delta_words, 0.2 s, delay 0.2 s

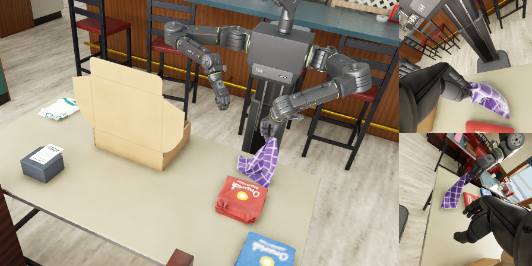R 173 800 1368, 0 100 0, 56 0 -83, 45, tips 13 11 105, 17 68 106, 4 68 105, -10 69 102, -23 70 91. L 371 818 1173, 1 99 -13, 14 -13 -98, 0, tips 11 -31 105, 17 -40 105, 2 -42 106, -10 -38 102, -23 -40 92. Base. Camera 1031, 5 58 82, 100 -9 0

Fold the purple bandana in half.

R right 0 open 1t500500500i501500500m499500500r500500500l500500500 L right 46 down 40 near 14 tipaway 3 ccw 2t505476489i499513494m502508495l500499500 B500500500
